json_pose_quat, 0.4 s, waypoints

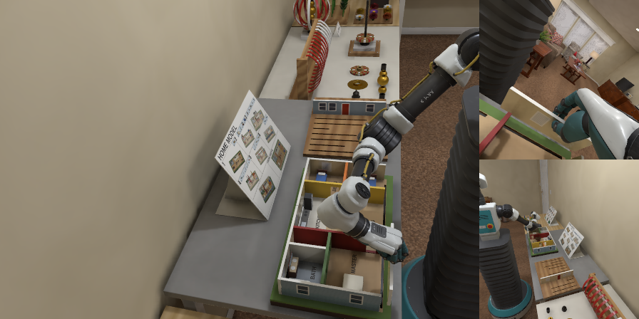R 400 -352 132, -2 23 -97, 1 97 23, 3, tips 16 39 123, 24 57 126, 7 57 125, -10 40 63, -21 39 57. Base. Camera 1163 -436 1078, -73 -29 -62, -27 95 -12
{"arm": {"position": [0.400, -0.352, 0.132], "rotation": [0.008, -0.002, -0.993, -0.114], "gripper": 0.003, "thumb": [0.016, 0.039, 0.123], "index": [0.024, 0.057, 0.126], "middle": [0.007, 0.057, 0.125], "ring": [-0.010, 0.040, 0.063], "little": [-0.021, 0.039, 0.057]}, "base": [0.000, 0.000, 0.000]}

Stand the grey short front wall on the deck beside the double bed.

{"arm": {"position": [0.400, -0.352, 0.123], "rotation": [0.009, 0.000, -0.994, -0.113], "gripper": 0.000, "thumb": [0.018, 0.057, 0.115], "index": [0.023, 0.049, 0.123], "middle": [0.006, 0.049, 0.122], "little": [-0.021, 0.040, 0.057]}}
